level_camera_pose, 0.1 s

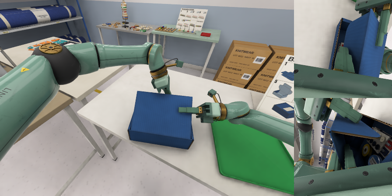R 137 349 291, -99 6 10, 10 85 51, 9. L 106 357 366, 42 87 -24, -17 -18 -97, 0. Base. Head 7 44. Camera 1288, 0 69 72, 100 0 0
R534587323401506510510585551009 L527589341542587476483482403000 B500500500 E500500

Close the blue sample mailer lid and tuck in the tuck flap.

R535590325401504510508591541004 L527593342542587473483479404000
